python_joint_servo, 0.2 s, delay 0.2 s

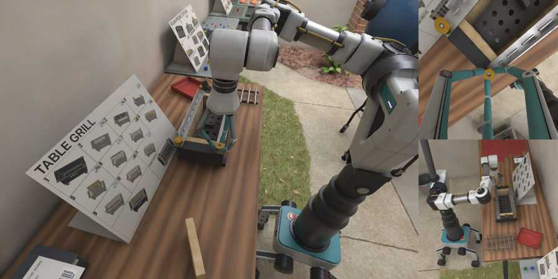R joints 108 7 -87 104 104 -91 -108, 471 149 997, 0 1 -100, -90 -43 0, 20, tips 0 -15 198, 16 9 199, -14 6 199. Torso joints 295. Base. Camera 362 583 1462, 22 -68 -70, -94 -34 3
arm.servo_j([1.884, 0.122, -1.513, 1.824, 1.812, -1.591, -1.878])
arm.gripper.move(0.020)
arm.move_thumb(0.000, -0.015, 0.198)
arm.move_index(0.016, 0.009, 0.199)
arm.move_middle(-0.014, 0.006, 0.199)
torso.move(0.295)
base.move(0.000, 0.000, 0.000)

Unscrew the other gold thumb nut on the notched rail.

arm.servo_j([1.850, 0.120, -1.468, 1.827, 1.786, -1.644, -2.529])
arm.gripper.move(0.021)
arm.move_thumb(0.000, 0.009, 0.188)
arm.move_index(-0.018, -0.011, 0.182)
arm.move_middle(0.020, -0.007, 0.183)
torso.move(0.291)
